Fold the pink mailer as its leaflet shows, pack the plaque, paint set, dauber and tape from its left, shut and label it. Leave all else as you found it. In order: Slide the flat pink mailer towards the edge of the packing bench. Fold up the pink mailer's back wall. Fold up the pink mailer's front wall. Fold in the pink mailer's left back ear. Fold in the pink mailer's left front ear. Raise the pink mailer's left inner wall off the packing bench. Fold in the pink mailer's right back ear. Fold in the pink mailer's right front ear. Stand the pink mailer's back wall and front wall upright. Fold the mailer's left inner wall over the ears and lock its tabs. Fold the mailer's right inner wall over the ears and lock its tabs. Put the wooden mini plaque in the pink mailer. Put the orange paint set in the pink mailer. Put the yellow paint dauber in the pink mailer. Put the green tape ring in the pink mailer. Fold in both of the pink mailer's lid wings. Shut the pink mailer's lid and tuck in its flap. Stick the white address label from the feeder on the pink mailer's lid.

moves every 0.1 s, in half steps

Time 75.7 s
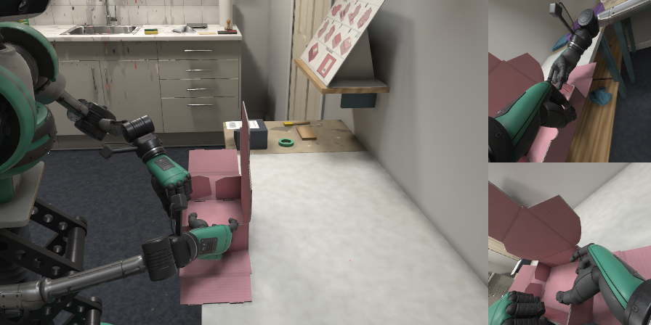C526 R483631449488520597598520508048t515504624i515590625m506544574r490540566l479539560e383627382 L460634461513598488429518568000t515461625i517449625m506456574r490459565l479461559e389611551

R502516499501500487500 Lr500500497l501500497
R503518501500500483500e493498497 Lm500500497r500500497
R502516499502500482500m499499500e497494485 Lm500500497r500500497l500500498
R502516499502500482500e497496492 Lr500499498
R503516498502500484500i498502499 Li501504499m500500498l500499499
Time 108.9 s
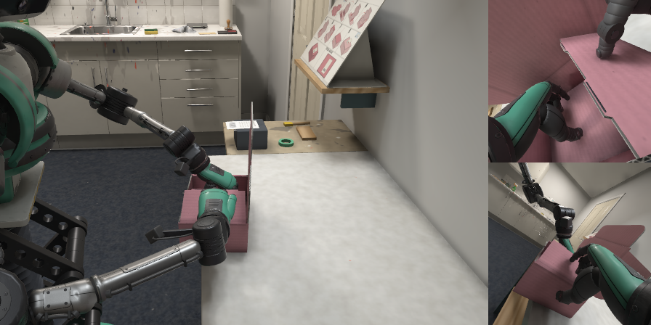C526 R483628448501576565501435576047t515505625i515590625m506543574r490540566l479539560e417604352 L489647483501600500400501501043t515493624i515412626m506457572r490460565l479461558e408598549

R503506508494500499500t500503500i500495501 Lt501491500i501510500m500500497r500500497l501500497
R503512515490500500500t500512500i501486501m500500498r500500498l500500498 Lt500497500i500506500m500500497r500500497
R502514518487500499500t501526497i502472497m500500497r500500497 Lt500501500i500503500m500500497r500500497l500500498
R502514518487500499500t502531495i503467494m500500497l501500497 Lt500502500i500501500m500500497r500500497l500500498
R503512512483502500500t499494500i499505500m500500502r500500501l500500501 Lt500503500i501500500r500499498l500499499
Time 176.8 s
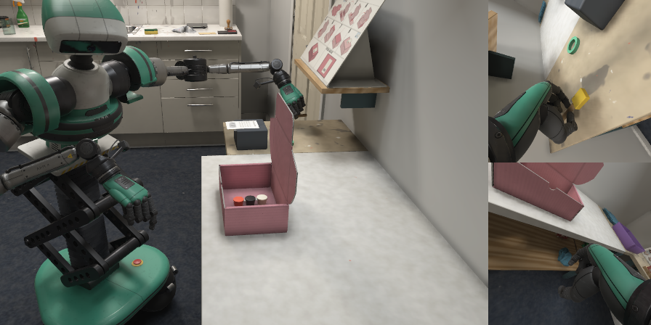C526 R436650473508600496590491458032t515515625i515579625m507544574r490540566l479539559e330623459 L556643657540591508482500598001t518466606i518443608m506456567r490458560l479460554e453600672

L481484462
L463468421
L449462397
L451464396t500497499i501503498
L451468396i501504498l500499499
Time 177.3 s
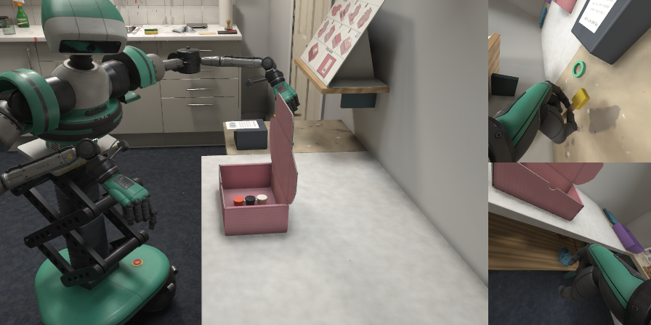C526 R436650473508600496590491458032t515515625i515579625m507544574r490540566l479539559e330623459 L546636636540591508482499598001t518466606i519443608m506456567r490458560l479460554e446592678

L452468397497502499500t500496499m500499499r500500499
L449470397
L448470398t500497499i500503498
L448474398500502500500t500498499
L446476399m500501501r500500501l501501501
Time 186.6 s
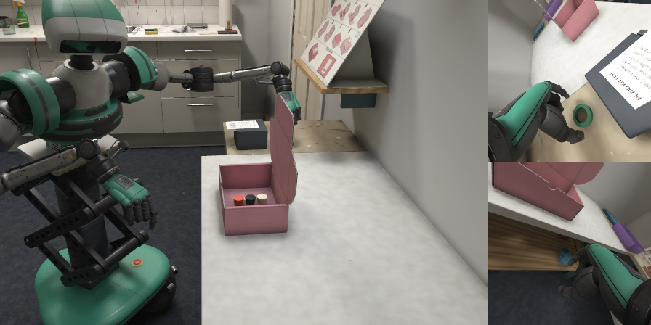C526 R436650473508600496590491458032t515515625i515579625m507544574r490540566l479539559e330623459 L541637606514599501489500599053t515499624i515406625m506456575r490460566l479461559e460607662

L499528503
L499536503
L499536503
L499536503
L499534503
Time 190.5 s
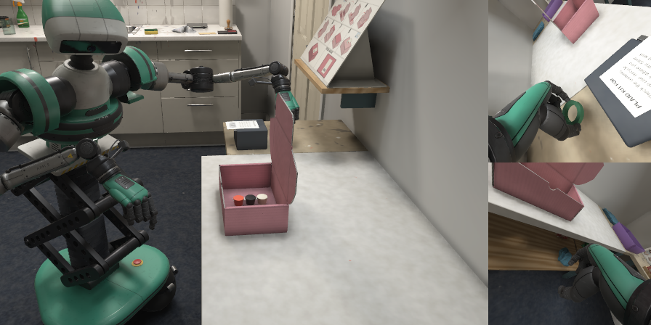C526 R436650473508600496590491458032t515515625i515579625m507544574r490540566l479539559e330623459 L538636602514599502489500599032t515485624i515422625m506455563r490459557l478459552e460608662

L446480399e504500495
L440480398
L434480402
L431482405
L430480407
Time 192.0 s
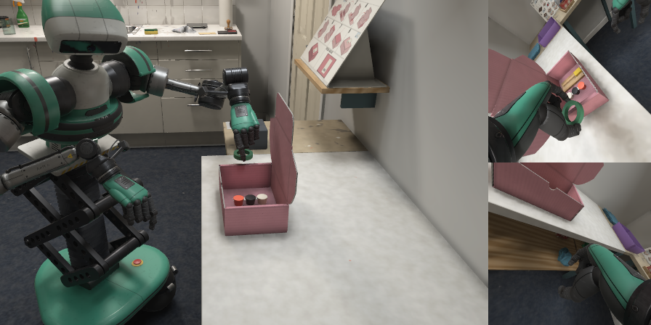C526 R436650473508600496590491458032t515515625i515579625m507544574r490540566l479539559e330623459 L501623523513599502489499599032t515485624i515422625m506455563r490458556l478458551e473611622

L519502386
L520510387
L518526394
L512562429
L508590468
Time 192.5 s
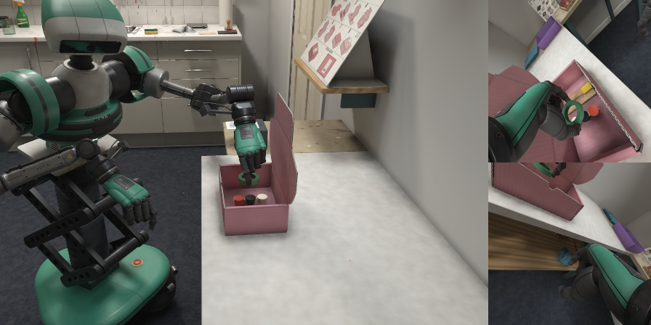C526 R436650473508600496590491458032t515515625i515579625m507544574r490540566l479539559e330623459 L504632499513599503489499599032t515485624i515422625m506455563r490458556l478458551e471608597

L504582495
L502550503t501487498i502514498r500499500
L501520502t500496500i500505500
Lt500501500i500499500r500501500
Lt500501500i500499500r500501500
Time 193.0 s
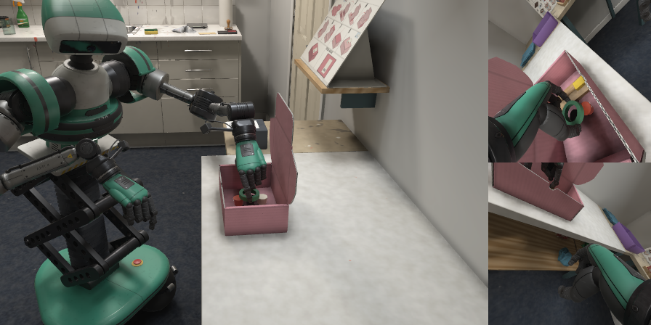C526 R436650473508600496590491458032t515515625i515579625m507544574r490540566l479539559e330623459 L505641499513599502489500599034t515487624i515420626m506455563r490458556l478458551e469614598

Lt500501500i500498500
Lt500502500i500498500
Lt500505500i500494500m500500502r500500501l500501501
L498500501t500506500i500494500m500501506r500502503
Lm500500506r500501506l501502505
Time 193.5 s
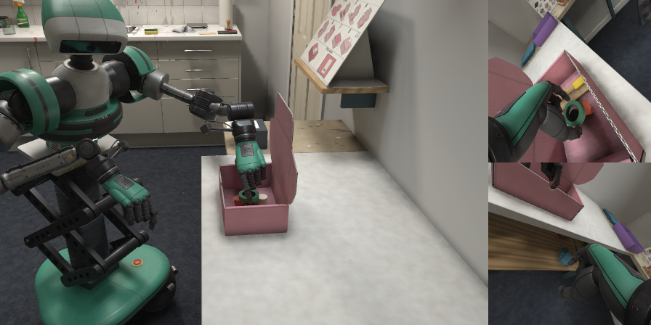C526 R436650473508600496590491458032t515515625i515579625m507544574r490540566l479539559e330623459 L505641499514599501489500599042t515492624i515414626m506456567r490460558l478459552e469614598

Lm500500506r500501504l501501503
L500498500m500500505r500500503l501501506
L500488500m500501505r500500502l500501504
L500474500r500500502l500501504e507482500
L500454500r500500502
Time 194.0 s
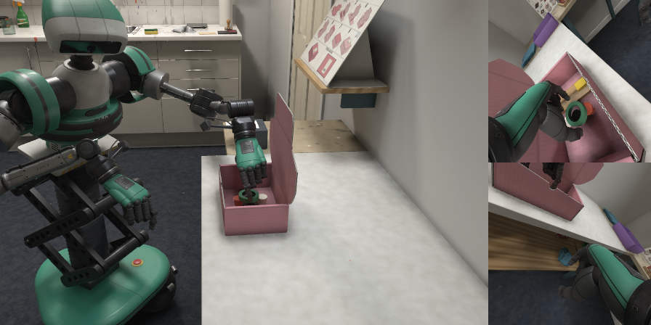C526 R436650473508600496590491458032t515515625i515579625m507544574r490540566l479539559e330623459 L505638499514599502489500599044t515494624i515413626m506457574r490460563l478461559e470612598

L500440500r500500502
L500434500r500500502
L500438500r500500502
L500460500
hold
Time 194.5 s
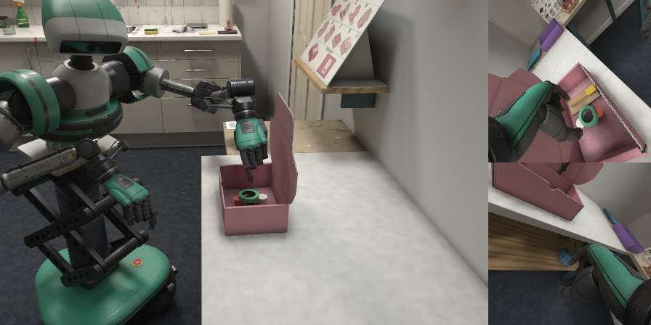C526 R436650473508600496590491458032t515515625i515579625m507544574r490540566l479539559e330623459 L505625499514599501489500599044t515494624i515413626m506457574r490460566l478461559e471605596

hold
hold
R498496501 L500496500
R498486501499500498500e499496506 L498484501e492494496
R500468500e499488513 L498464501499500498500e483482490
R498450501e500476517 L497448502e474466486
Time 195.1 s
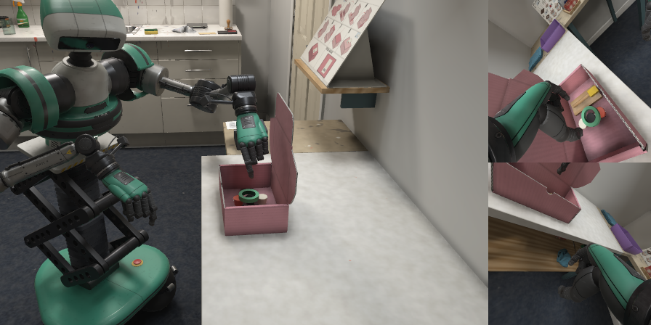C526 R436646473509600496590490458032t515515625i515579625m507544574r490540566l479539559e330622460 L505620499514599501489501599044t515494624i515413626m506457574r490460566l478461559e470604595

R497442502e501468516 L497440502e472456483
R498446501e501468516 L498446501e472454483
R500454500e501468516 L500454500e474454486
R500458500e498468516 L501460497e475454488
R500462500e498468516 L500464500e475456488
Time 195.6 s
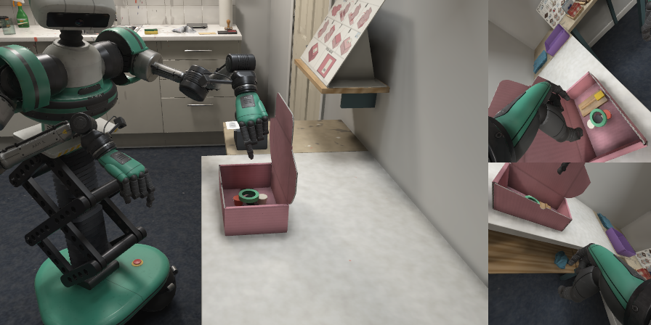C526 R436632473509600496590490458032t515515625i515579625m507544574r490540566l479539559e330614464 L505607499514599501489501599044t515494624i515413626m506457574r490460566l478461559e463592591

R500466500e498470518 L500468500e475458488
R500478500e496474519 L500480500e473464489
R500494500501500502500e498490516 L502496499e482486488
hold
L503506501501500502500
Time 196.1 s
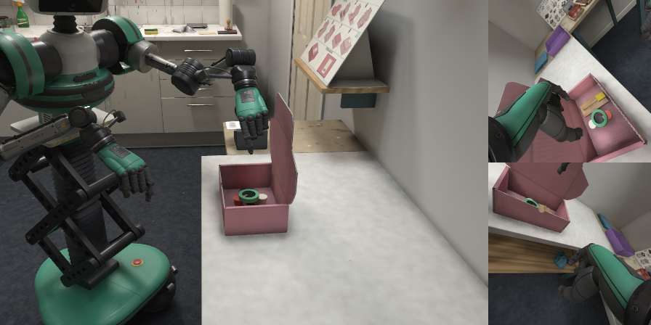C526 R436630473508600497590491458032t515515625i515579625m507544574r490540566l479539559e330609468 L505604499514599501489500599044t515494624i515413626m506457574r490460566l478461559e457586589

hold
hold
L484498540498496501500
L473502578498492504500
L470506602494484509500
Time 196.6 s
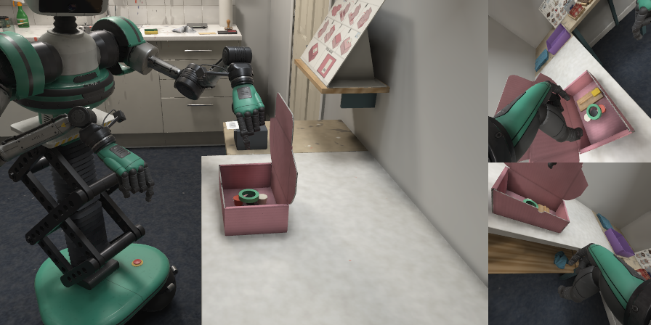C526 R436629473508600497590491458032t515515625i515579625m507544574r490540566l479539559e330609468 L503604506513599501487501599044t515494624i515413626m506457574r490460566l478461559e459592596

L471504604490478514500
L473504603486472519500
L473504603486468522500
L473506603485464525500
L471506604484462526500
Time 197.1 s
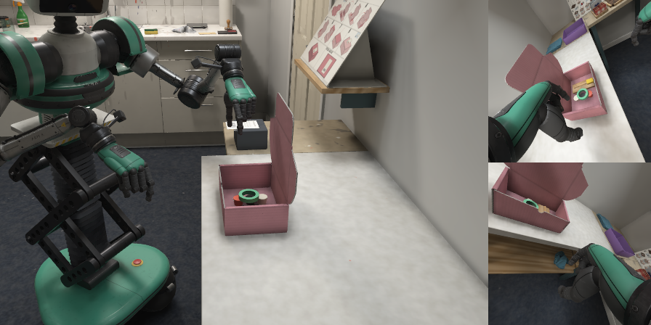C526 R436629473508600497590491458032t515515625i515579625m507544574r490540566l479539559e330609468 L495606534497599488459509591044t515494624i515413626m506457574r490460566l478461559e457608621

L471506604484460526500
L471506604485462525500
L473506603487466523500
L471506604487472521500
L471506604491478516500
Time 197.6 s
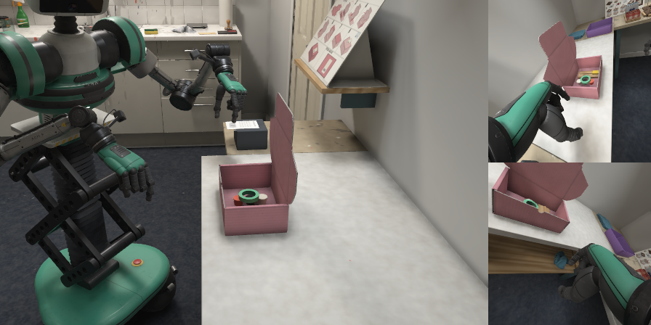C526 R436629473508600497590491458032t515515625i515579625m507544574r490540566l479539559e330609468 L487607560485595472433511573044t515494624i515413626m506457574r490460566l478461559e444618644

L473506596495486511500
L481504561
L492500524501498504500
hold
L502500499
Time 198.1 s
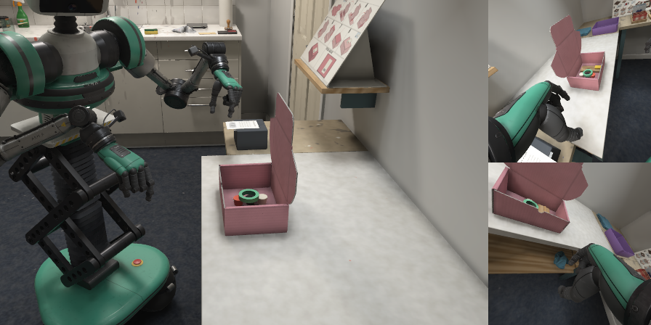C526 R436629473508600496590491458032t515515625i515579625m507544574r490540566l479539559e330609468 L484608570483594470429509570044t515494624i515413626m506457574r490460566l478461559e436620654

hold
B501496504
B504487511
B507477521
B511468529
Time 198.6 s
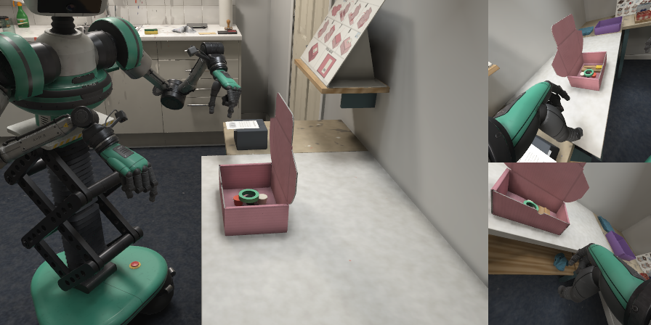C526 R439629471508600496592491462032t515515625i515579625m507544574r490540566l479539559e332609462 L483608569483594469426509567044t515494624i515413626m506457574r490460566l478461559e433620651

B514460536
B517452543
B519445550
B521440555
B523436559
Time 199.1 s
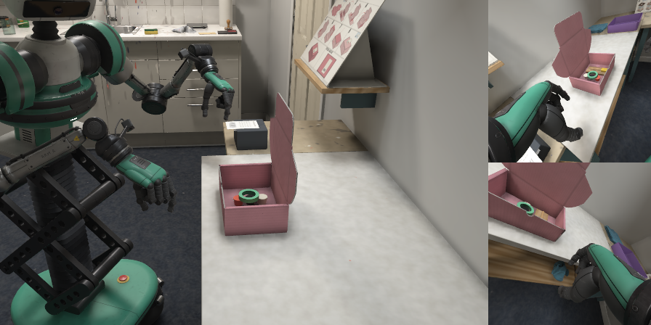C526 R452629458509600498597491478032t515515625i515579625m507544574r490540566l479539559e348609434 L479608562489594467416509553044t515494624i515413626m506457574r490460566l478461559e417620636

B525433561
B525431563
B525431563
B524432562
B523435559
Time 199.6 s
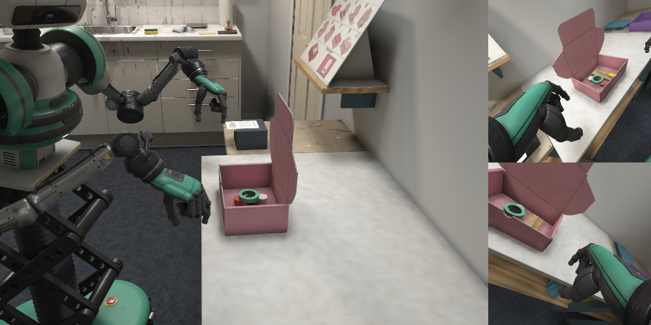C526 R473629445509600500600491500032t515515625i515579625m507544574r490540566l479539559e376609399 L476608552496594466406509534044t515494624i515413626m506457574r490460566l478461559e400620612

B522439555
B520444550
B517451544
B514459537
B511467530
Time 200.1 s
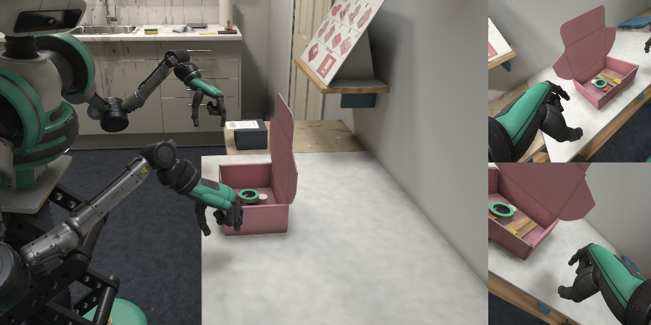C526 R490629438509600502598491516032t515515625i515579625m507544574r490540566l479539559e403609376 L476608545502594466402509518044t515494624i515413626m506457574r490460566l478461559e390620590

B507476522
B504486513
hold
hold
hold
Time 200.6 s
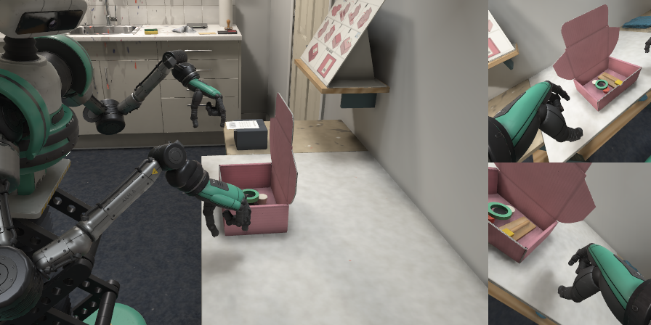C526 R493629438509600502598491519032t515515625i515579625m507544574r490540566l479539559e410609371 L476608544503594465402509515044t515494624i515413626m506457574r490460566l478461559e388620585

hold
hold
hold
hold
hold
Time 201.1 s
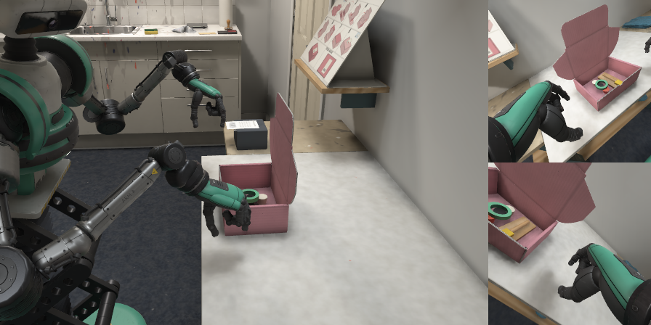C526 R493629438509600502598491519032t515515625i515579625m507544574r490540566l479539559e410609371 L476608544503594465402509515044t515494624i515413626m506457574r490460566l478461559e388620585

R518470495519500504500t500502500i500498500 L529484514482494502500t500496500i500504500
R539442490540502509500t500506499i500494499m500500499r500500499l500500499 L560468525465488505500i500503500
R553424486549502512500t500501500i500499500m500499500r501500500l500500501 L577460532456486506500t501490500i501509500m500500498r500500498l501500498
R551426487549502512500t500505500i500495500m500500499r500500499l500500499 L576462531456486506500t500497500i500503500m500499500r499500500l501500500
R549424486551502511500t500501500i500499500m500500501r500500501l500500501 L578462529456486506500t500496500i500505500
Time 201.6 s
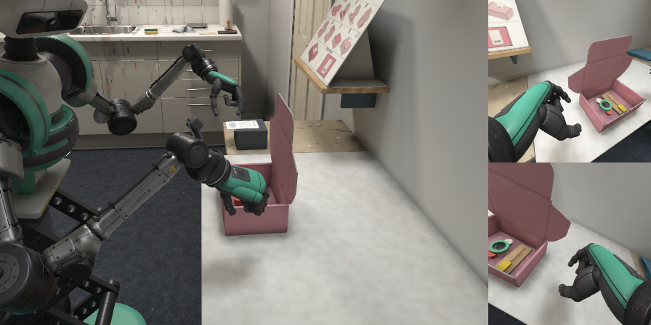C526 R503614436501593535599494515025t515519624i515575625m507544573r490540566l479539559e414609373 L491600549503579438400507503034t515487624i515420626m506456573r490460565l479461559e398618581

R547426487551502511500t500503500i500496500r500501500 L579464524457486505500t500495500i500505500m500500501r500500501l500500501
R551430490550502510500i500499500 L586474512459486504500t500491500i500505500
R554436495550502510500t500503500i500497500 L592486500462486504500t500496500i500505500
R561448505551502511500t500501500i500499500 L594500482467488505500t500497500i500504500
R570462518548502511500t500503500i500497500l500500499 L586510471475490502500
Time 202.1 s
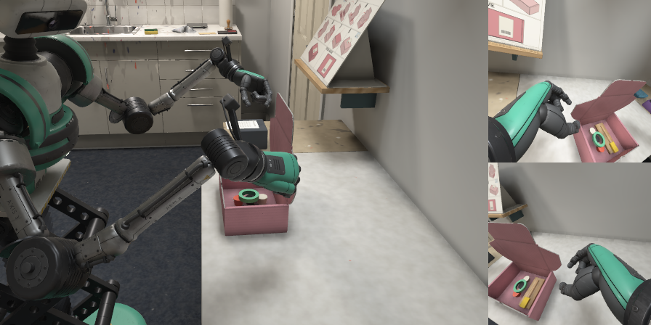C526 R515598436494572570599497512021t515522624i515572625m507544574r490541566l479539560e424609380 L512594550507556417400501493024t515480624i515426626m506456574r490460566l479461559e414614574

R579488538546502510500t499500500i500500501r500499500l501500500 L555510475486492500500t500492499i501509499m500500498r500500498l500500499
R580506550539504507500 L522506490t500501500i500501500m499500500r500500501l500500501
R550510538522502504500t500499500i500501500 Lt500494499i500506499m500500499r500500499l500500499
R518504517508502502500 Lt499502500i499497500m500500501r500500501l500500501
Lt500501500
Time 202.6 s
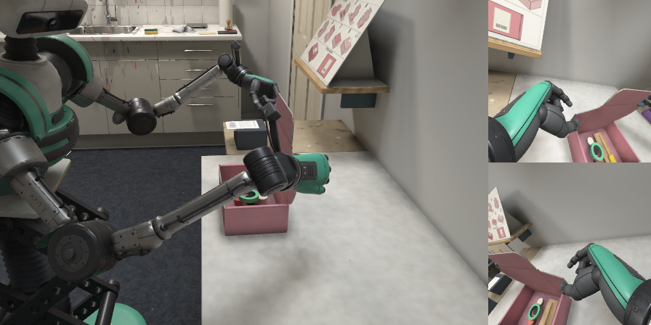C526 R530596445490550586599500511021t515522624i515572625m507544574r490540566l479539560e434610392 L519595547509550414401500489018t515476624i515431625m506457573r490460566l478461559e418614570

Lm500500501
hold
hold
R500500500
hold
hold
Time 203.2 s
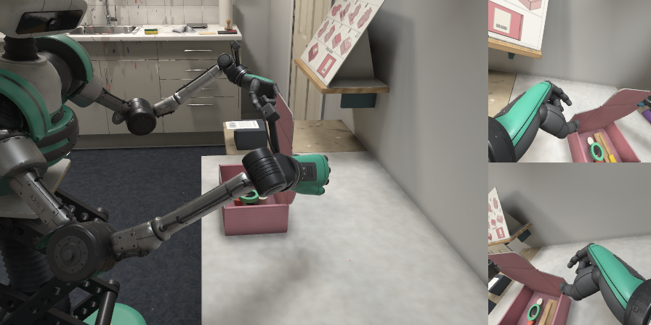C526 R530596445491550586599500510021t515522624i515572625m507544574r490540566l479539560e434610392 L519595547510551414401501489021t515478624i515429625m506457574r490460566l478461560e417614570

R499512520 L503510479
R499524542 L508522458
R498532554 L510530447
R496528548 L511528452
R497518531 L505518468
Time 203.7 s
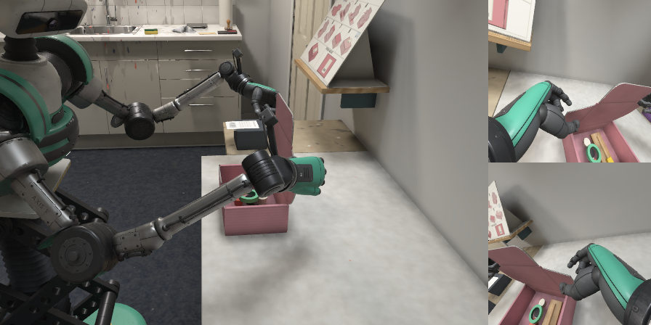C526 R529602454491550586599500511021t515522624i515572625m507544574r490540566l479539560e433613396 L521601538509550414401500489021t515478624i515429625m506457574r490460566l478461560e417617566

L501506487
hold
Rt500503500i500497500 Lt500498500i500502500
R500500500t500505500i500495500 Lt500496500i500504500
Rt500505500 Li500504500
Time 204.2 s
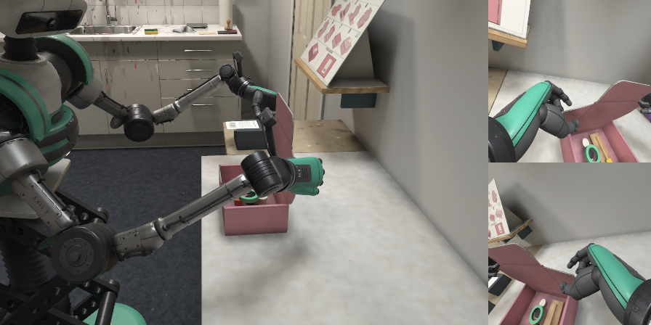C526 R529603455491550586599500510019t515523624i515571625m507544574r490540566l479539560e433614397 L521601536510551414401501489019t515478624i515429625m506457574r490460566l478461560e417617566

Rt500505500i500495500 Lt500496500i500504500
Rt500504500i500495500 Lt500497500i500504500
Rt500504500i500495500 Lt500497500i500504500
Rt500504500i500495500 Lt500497500i500504500
Rt499504500i500495500 Lt500497500i500505500
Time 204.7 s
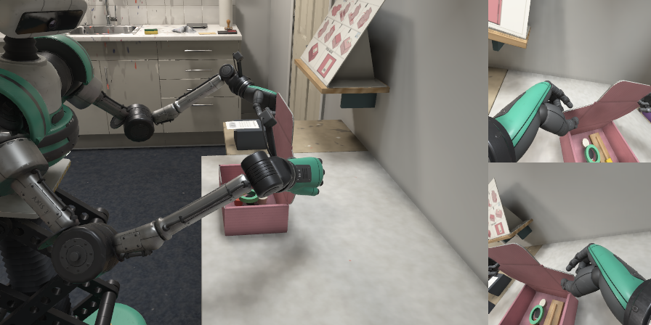C526 R529603455491550586599500510009t515530624i516563626m507544574r490540566l479539560e433614397 L521601536510551414401501489011t515472624i515435625m506457574r490460566l478461560e417617566

Rt499504500i500495500 Lt499497500i500505500
Rt500504500i501494500 Lt500497500i501505500
Rt500505500i501494500 Lt500497500i501505500
Rt500505500i501494500 Lt500497500i501505500
Rt500505500i500495500 Lt500497500i500505500
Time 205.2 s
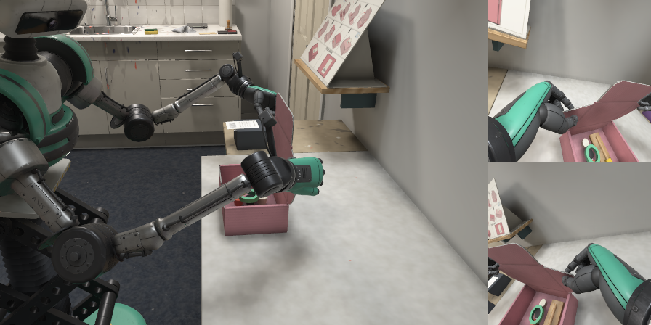C526 R529603455491550586599500510000t515537625i516554626m507544574r490540566l479539560e433614397 L521601536510551414401501489003t515467624i516443626m506457574r490460566l478461560e417617566

Rt500505500 Lt500497500i500505500
Rt501505498i501494498 Lt500496501i500504500
Rt501512495i502486495m500500497r500501498l500500498 Lt500496500i500500499
Rt502519491i504479490r500500497l500500497 Lt500496500
Rt502521491i504478490m500500497 Lt500494500
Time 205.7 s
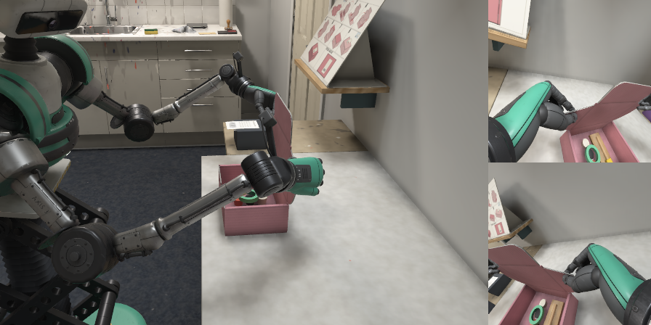C526 R529603455491550586599500510000t515539624i516552626m507544573r490540565l479539559e433614397 L521601536510551414401501489000t515463625i516447626m506457574r490460566l478461560e417617566

Rm500500497r500500497l501500497 Lt500494498i501507498
Rm500500497r500500497 Lt501487495i503515495m500500497r500500498l501500498
Rm500500497l501500498 Lt502480491i504522490r500500497
Rm500500497r500500497l500500498 Lt502478491i503522490m500500497l501500497
Li503522490m500500497r500500497l501500497
